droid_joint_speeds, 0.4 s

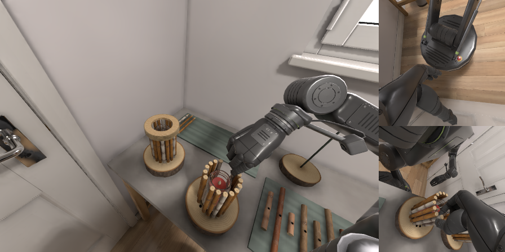R joints 94 92 -57 135 137 -78 -57, 269 -244 974, 16 8 -98, -20 98 4, 0, tips 15 36 124, 16 58 125, 7 45 63, -10 42 56, -22 41 51. L joints 12 62 -43 137 50 -85 -54, 219 262 640, 16 45 -88, 38 79 48, 96, tips 15 12 123, 21 -106 124, 4 -106 125, -13 -107 122, -28 -104 102. Torso joints 181. Base. Head -24 32. Camera 156 -37 1272, 68 -35 -65, -41 -91 7

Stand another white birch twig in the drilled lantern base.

[-0.01, 0.02, -0.01, 0.01, -0.01, 0.01, -0.02, 1.00, -0.004, -0.030, 0.009, -0.005, 0.031, 0.009, 0.000, 0.000, 0.000, 0.000, 0.000, 0.000, 0.000, 0.000, 0.000, 0.00, 0.00, 0.00, 0.00, 0.00, 0.00, 0.00, 0.00, 0.000, 0.000, 0.000, 0.000, 0.000, 0.000, 0.000, 0.000, 0.000, 0.000, 0.000, 0.000, 0.000, 0.000, 0.000, 0.000, 0.000, 0.000, 0.000, 0.00, 0.00]
